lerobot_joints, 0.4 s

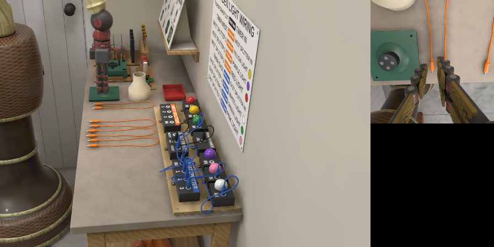R joints 39 36 9 114 -4 23 155, 414 -316 80, -5 1 -100, -18 -98 0, 19. Torso joints 293. Base. Camera 178 -1851 831, 31 80 -51, 94 -34 5
{"j1.pos": 38.8, "j2.pos": 36.1, "j3.pos": 9.3, "j4.pos": 114.1, "j5.pos": -3.6, "j6.pos": 22.6, "j7.pos": 154.9, "grip.pos": 14, "t1.pos": 292.8, "forward.pos": 0.0, "left.pos": 0.0, "turn_left.pos": 0.0}

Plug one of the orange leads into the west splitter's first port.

{"j1.pos": 38.9, "j2.pos": 37.2, "j3.pos": 9.9, "j4.pos": 113.6, "j5.pos": -3.8, "j6.pos": 21.5, "j7.pos": 154.9, "grip.pos": 14, "t1.pos": 292.8, "forward.pos": 0.0, "left.pos": 0.0, "turn_left.pos": 0.0}
